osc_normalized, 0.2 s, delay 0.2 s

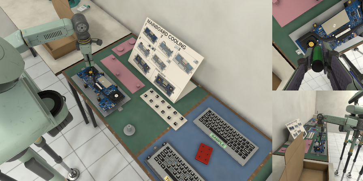R 542 258 149, 0 0 -100, -51 -86 0, 20. Base. Camera 223 -519 974, 38 45 -81, 77 -64 0

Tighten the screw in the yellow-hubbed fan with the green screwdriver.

[-0.005, 0.002, -0.002, 0.002, 0.000, 0.685, 1.00, 0.000, 0.000, 0.000]
